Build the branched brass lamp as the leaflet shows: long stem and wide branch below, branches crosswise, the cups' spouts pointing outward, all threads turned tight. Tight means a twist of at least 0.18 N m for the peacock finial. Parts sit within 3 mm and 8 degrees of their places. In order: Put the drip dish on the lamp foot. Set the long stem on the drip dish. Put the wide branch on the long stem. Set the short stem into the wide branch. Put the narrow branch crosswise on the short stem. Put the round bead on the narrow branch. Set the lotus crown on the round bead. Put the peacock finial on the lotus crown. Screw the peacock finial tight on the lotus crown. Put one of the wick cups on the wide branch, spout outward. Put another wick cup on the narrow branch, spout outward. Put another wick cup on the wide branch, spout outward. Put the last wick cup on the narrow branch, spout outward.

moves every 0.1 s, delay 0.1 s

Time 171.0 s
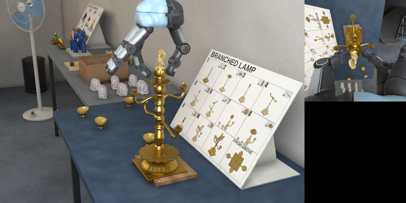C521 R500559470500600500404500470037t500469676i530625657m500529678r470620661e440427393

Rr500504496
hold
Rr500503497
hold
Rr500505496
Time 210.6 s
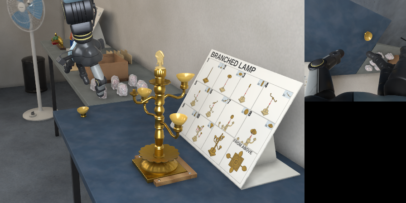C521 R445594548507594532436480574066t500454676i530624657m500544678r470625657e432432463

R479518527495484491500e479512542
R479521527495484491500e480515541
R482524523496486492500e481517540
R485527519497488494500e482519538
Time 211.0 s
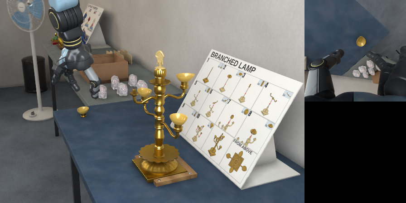C521 R436603558512595528419493558066t500454676i530624657m500544678r470625657e426437480

R490525512499492496500e484516531
R495521506
R498512502
hold
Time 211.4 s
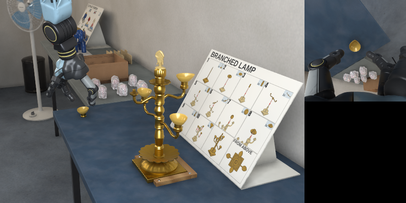C521 R432613564514595527412500548066t500454676i530624657m500544678r470625657e420444492

hold
hold
hold
hold
hold
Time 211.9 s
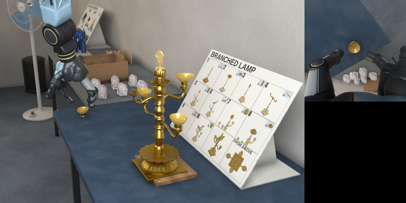C521 R432614564515595527412500548066t500454676i530624657m500544678r470625657e419445493

R502504500t500504500m500497500
R503508500t500507500m500493500
R502512500t500510500m500490500
R501512500t500511500m500489500
R500511500t500512500m500489500
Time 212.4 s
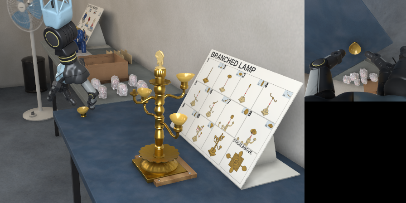C521 R432617564515595527412500548055t500460676i530624657m500538678r470625657e420447495

R501508501t500502500m500497500
Rt500506499i500497503m500491498r500496503
R500501500t500510497i500495505m500485495r500493506
Rt500513496i500492506m500481494r500493506
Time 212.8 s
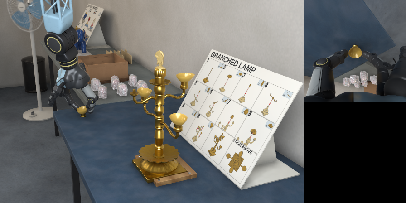C521 R432621565515595527412500548038t500468676i530624657m500529678r470624658e420450497

Ri500492506r500492506
Rt500513497i500492506r500492506
Rt500512497i500492505r500492506
Ri500492505m500482495r500492505
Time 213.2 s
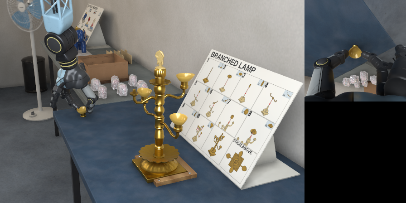C521 R432621565515595527412500548035t500470675i530615665m500528677r470614665e421450497

Ri500492505r500492505
Ri500492505r500492505
Ri500492505r500492505
R500498500i500491504r500494503
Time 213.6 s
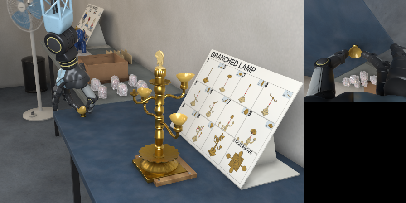C521 R432621565515595527412500548035t500470675i530605671m500528677r470604672e421450497

R501492499
R501484497i500495502
R504474491500501500500r500497501
R508466484500503500500
